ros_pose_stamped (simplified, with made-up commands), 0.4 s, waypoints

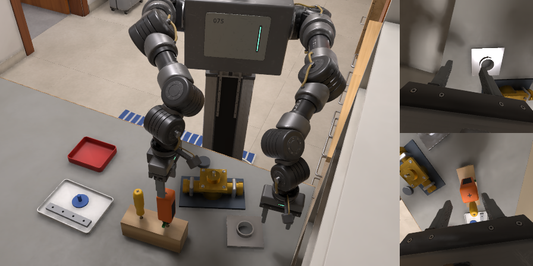R 681 -160 261, 0 0 -100, 97 -24 0, 64. L 681 151 133, 1 0 -100, -21 -98 0, 58. Base. Camera 1359 -41 1094, -73 -4 -69, -9 100 3
right_pose: {position: {x: 0.6814, y: -0.1600, z: 0.2609}, orientation: {x: 0.787, y: 0.617, z: 0.002, w: 0.000}}
right_gripper: {position: 0.0641}
left_pose: {position: {x: 0.6809, y: 0.1512, z: 0.1332}, orientation: {x: 0.994, y: -0.105, z: 0.004, w: 0.001}}
left_gripper: {position: 0.0584}
base: {forward: 0.0000, left: 0.0000, turn_left: 0.000}

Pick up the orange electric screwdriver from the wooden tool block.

right_pose: {position: {x: 0.6886, y: -0.1628, z: 0.1921}, orientation: {x: 0.784, y: 0.621, z: 0.002, w: 0.000}}
left_pose: {position: {x: 0.6808, y: 0.1512, z: 0.1332}, orientation: {x: 0.994, y: -0.105, z: 0.004, w: 0.001}}
base: {forward: -0.0001, left: 0.0000, turn_left: 0.000}
